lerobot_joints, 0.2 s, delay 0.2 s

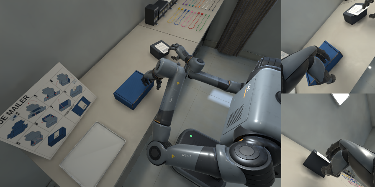R joints -14 22 -5 116 -53 -34 72, 561 -365 884, 73 -30 -62, 57 -24 79, 41, tips 17 18 123, 26 76 125, 6 76 125, -15 76 121. L joints 51 27 -44 116 39 -103 53, 524 -17 929, -14 5 -99, -94 30 15, 52, tips 17 -13 123, 27 -81 125, 6 -81 124, -16 -82 121. Torso joints 560. Base. Camera 320 418 1565, 31 -45 -84, -85 -52 -4
{"right_j1.pos": -14.0, "right_j2.pos": 21.9, "right_j3.pos": -5.2, "right_j4.pos": 116.2, "right_j5.pos": -53.4, "right_j6.pos": -34.2, "right_j7.pos": 72.1, "right_grip.pos": 43, "right_thumb_x.pos": 16.8, "right_thumb_y.pos": 18.0, "right_thumb_z.pos": 123.3, "right_index_x.pos": 26.2, "right_index_y.pos": 75.8, "right_index_z.pos": 124.7, "right_middle_x.pos": 5.6, "right_middle_y.pos": 75.9, "right_middle_z.pos": 124.8, "right_ring_x.pos": -15.2, "right_ring_y.pos": 76.0, "right_ring_z.pos": 121.0, "left_j1.pos": 51.5, "left_j2.pos": 27.1, "left_j3.pos": -44.1, "left_j4.pos": 115.8, "left_j5.pos": 39.5, "left_j6.pos": -102.6, "left_j7.pos": 53.1, "left_grip.pos": 54, "left_thumb_x.pos": 17.0, "left_thumb_y.pos": -13.0, "left_thumb_z.pos": 123.2, "left_index_x.pos": 26.7, "left_index_y.pos": -81.0, "left_index_z.pos": 125.0, "left_middle_x.pos": 5.6, "left_middle_y.pos": -81.4, "left_middle_z.pos": 124.1, "left_ring_x.pos": -15.7, "left_ring_y.pos": -81.7, "left_ring_z.pos": 121.1, "t1.pos": 560.3, "forward.pos": 0.0, "left.pos": 0.0, "turn_left.pos": 0.0}

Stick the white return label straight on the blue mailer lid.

{"right_j1.pos": -10.4, "right_j2.pos": 22.3, "right_j3.pos": -4.3, "right_j4.pos": 112.3, "right_j5.pos": -52.1, "right_j6.pos": -33.4, "right_j7.pos": 71.8, "right_grip.pos": 32, "right_thumb_x.pos": 16.8, "right_thumb_y.pos": 23.0, "right_thumb_z.pos": 123.3, "right_index_x.pos": 26.1, "right_index_y.pos": 69.9, "right_index_z.pos": 124.7, "right_middle_x.pos": 5.6, "right_middle_y.pos": 70.8, "right_middle_z.pos": 124.8, "right_ring_x.pos": -15.1, "right_ring_y.pos": 70.1, "right_ring_z.pos": 121.0, "left_j1.pos": 51.5, "left_j2.pos": 27.1, "left_j3.pos": -44.1, "left_j4.pos": 115.9, "left_j5.pos": 39.5, "left_j6.pos": -102.7, "left_j7.pos": 53.1, "left_grip.pos": 29, "left_thumb_x.pos": 17.1, "left_thumb_y.pos": -25.8, "left_thumb_z.pos": 123.4, "left_index_x.pos": 25.6, "left_index_y.pos": -68.1, "left_index_z.pos": 124.0, "left_middle_x.pos": 5.6, "left_middle_y.pos": -68.5, "left_middle_z.pos": 124.3, "left_ring_x.pos": -14.6, "left_ring_y.pos": -68.5, "left_ring_z.pos": 121.1, "t1.pos": 560.2, "forward.pos": 0.0, "left.pos": 0.0, "turn_left.pos": 0.0}
